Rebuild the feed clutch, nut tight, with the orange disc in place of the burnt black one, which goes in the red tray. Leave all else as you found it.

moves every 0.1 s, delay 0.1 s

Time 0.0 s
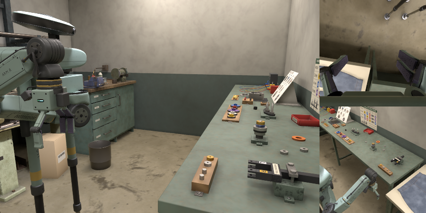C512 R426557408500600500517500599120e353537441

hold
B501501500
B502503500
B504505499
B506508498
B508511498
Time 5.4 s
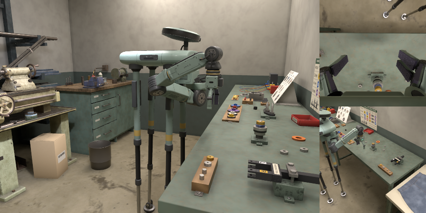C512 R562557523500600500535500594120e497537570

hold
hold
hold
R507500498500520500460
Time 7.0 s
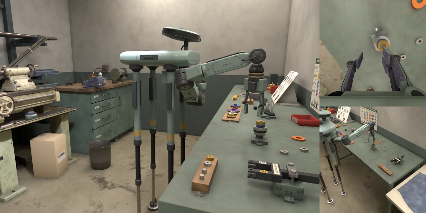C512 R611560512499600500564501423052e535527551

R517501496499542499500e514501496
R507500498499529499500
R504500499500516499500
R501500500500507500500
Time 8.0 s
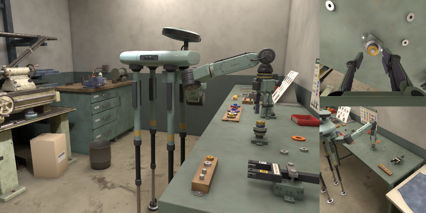C512 R616560511500600500523500403052e540527550

R501525500
R500519500
R500510500
hold
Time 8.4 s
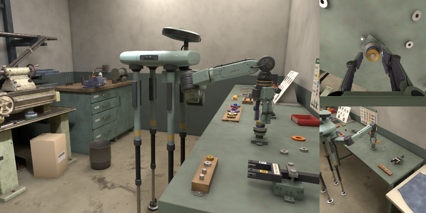C512 R616569511500600500523500403052e538532549

R500500500
R500500500500500500473
hold
hold
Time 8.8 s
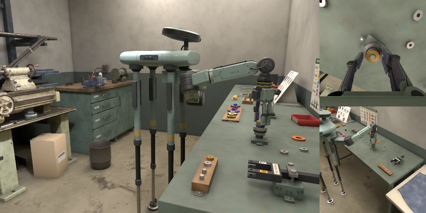C512 R616570510500600500523500403048e537532548

hold
hold
hold
hold
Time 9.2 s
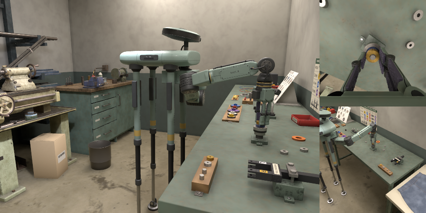C512 R616570511500600500523500403034e538532548

hold
hold
hold
R500500500500475500500e500502499
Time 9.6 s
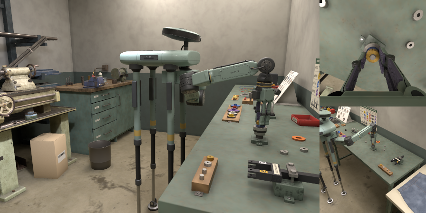C512 R616570511500600500523500403034e538532548

R500499500500451500500
R500499500500440500500e501511496
R500499500500440500500e501506498
R500499500500439500500e500497501
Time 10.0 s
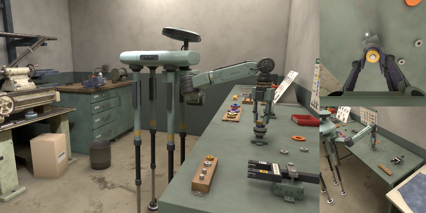C512 R616570511500600500584500446034e538535547

R500499500501439500500e500499500
R500499500501438500500e502503498
R500499500500438500500e501498500
R500498500500440500500e501497501
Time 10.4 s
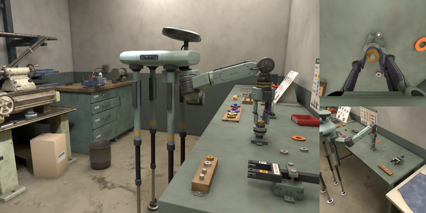C512 R616570510500600500598500518034e538535547

R500498500500438500500
R500498500500438500500e500497501
R500498500500439500500e500496501
R500498500500440500500e501501499
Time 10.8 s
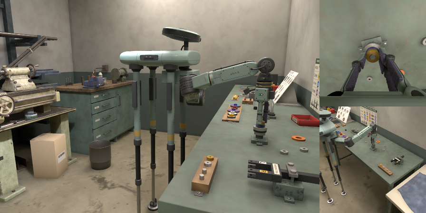C512 R616569510500600500549500587034e538535547

R500498500500439500500e501499500
R500498500500439500500e501496501
R500497500500440500500
R500497500500438500500e501499500
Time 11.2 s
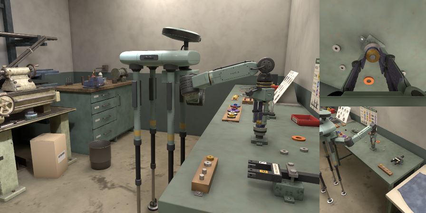C512 R616569510500600500455500589034e538536547

R500497500500439500500e500494502
R500497500500438500500
R500497500500440500500e501498500
R500497500500439500500e500494502
